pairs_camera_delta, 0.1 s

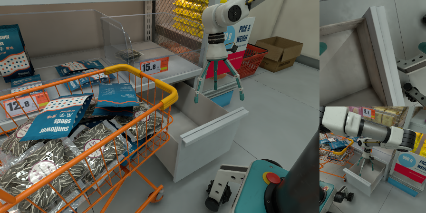R 234 -46 781, 13 92 36, -19 38 -90, 175, tips 0 -96 199, 83 48 199, -83 48 200. Base. Camera 835, 5 -81 -58

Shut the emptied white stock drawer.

position x=+42 y=+45 z=-38 rotation rx=-2.8 ry=+8.4 rz=+0.1 thumb thumb_x=+0 thumb_y=+0 thumb_z=+0 index index_x=+0 index_y=+0 index_z=+0 middle middle_x=+0 middle_y=+0 middle_z=+0 | base forward=+0 left=+0 turn_left=+0.0
